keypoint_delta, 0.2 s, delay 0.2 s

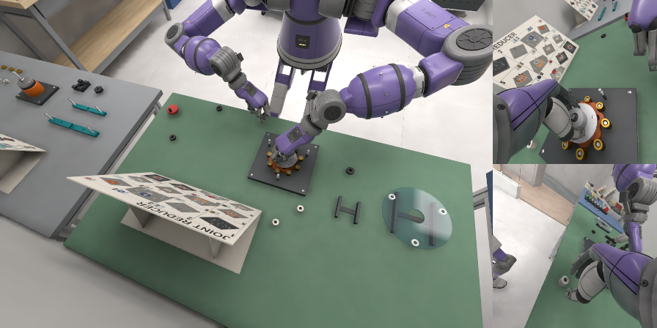R -8 643 567, 0 100 0, 86 0 -52, 29, tips 15 25 124, 24 69 125, 6 69 125, -10 40 66. L 78 641 380, -1 100 0, 93 1 37, 32, tips 15 -21 124, 24 -68 125, 7 -69 125, -11 -43 56. Base. Camera 696, -7 88 48, 100 8 0

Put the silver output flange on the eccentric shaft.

R499500499t500500500i500500500m500499500r500500500 L501501498487501495515501506t501478494i499508498m500509498r500500500 B500500500
